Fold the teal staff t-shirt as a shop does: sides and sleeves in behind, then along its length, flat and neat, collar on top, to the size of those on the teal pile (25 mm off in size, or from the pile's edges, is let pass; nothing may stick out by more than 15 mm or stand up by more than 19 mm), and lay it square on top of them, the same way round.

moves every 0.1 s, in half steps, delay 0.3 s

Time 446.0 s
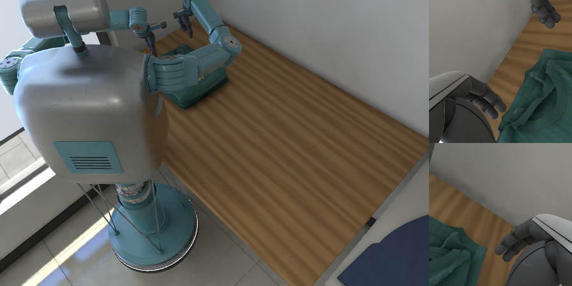C553 R456733578505599491459510591056t515511624i521582625m504582626e498700501 L421734549510599490533487407054t515488625i521418625m504418625e352682521

R482546518502514502500 L485542515
R485544515 L485542513
R487542515 L487542513
R489540513 L491538511e495532494
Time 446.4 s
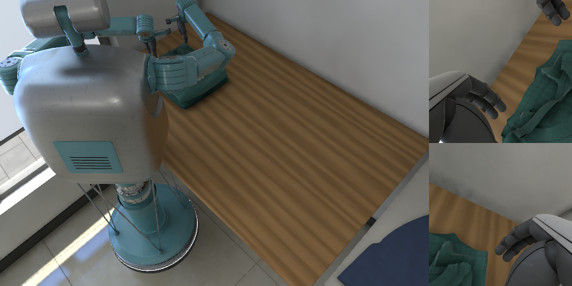C553 R451743583502600493475508596056t515511624i521582625m504582626e492705502 L418743554503600493541492409054t515488625i521418625m504418625e355686520

R493536509 L493534509
R493532507 L493530507
R496518504 L496518504
hold
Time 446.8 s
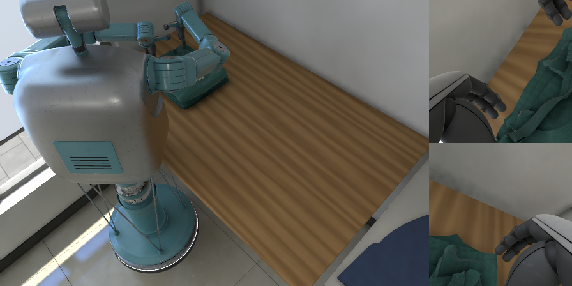C553 R448751586501600492476508597056t515511624i521582625m504582626e488708503 L416751557503600493541492409054t515488625i521418625m504418625e354692519

R500500500
hold
hold
hold
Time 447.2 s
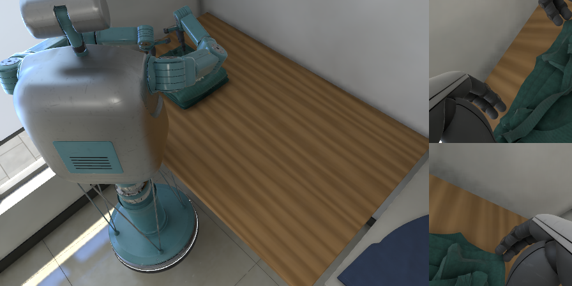C553 R448754587502600493476507597056t515511624i521582625m504582626e487708503 L415754558503600493541493409054t515488625i521418625m504418625e354693519

R500504498 L500504500
R500508496 L500508500
R500514496 L500512498
R498516496 L502516498e503518494
R498518496 L502518498e505524491
R498518496 L502518498e505522491
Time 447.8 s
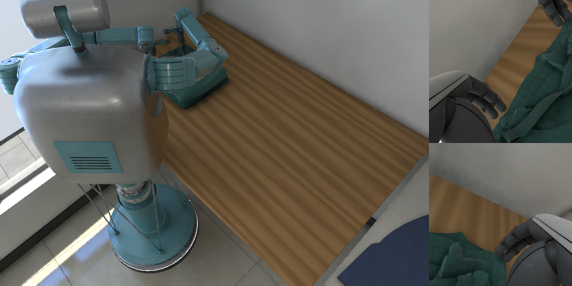C553 R448756587501600493476507597056t515511624i521582625m504582626e487709503 L415756558503600493541493409054t515488625i521418625m504418625e354694519

R500516496 L500518500e503516494
R500516496 L500516500
R500514496 L500514498
R500512496 L500512498
